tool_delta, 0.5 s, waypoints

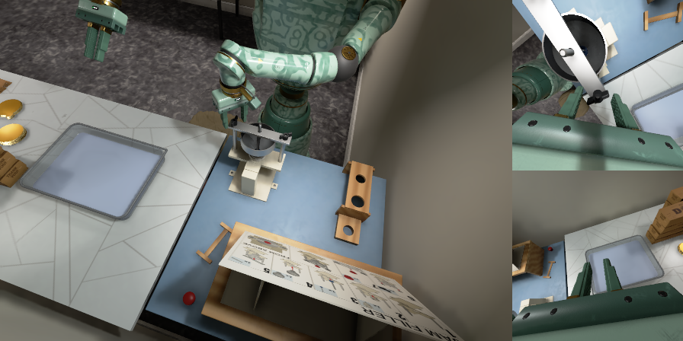R -402 440 612, -29 65 -71, -92 1 38, 22. L -36 599 545, 1 100 0, -88 0 -48, 52. Base. Camera 875, 4 85 52, 100 -5 0

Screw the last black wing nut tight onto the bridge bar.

R500500500 L500500500501500378500
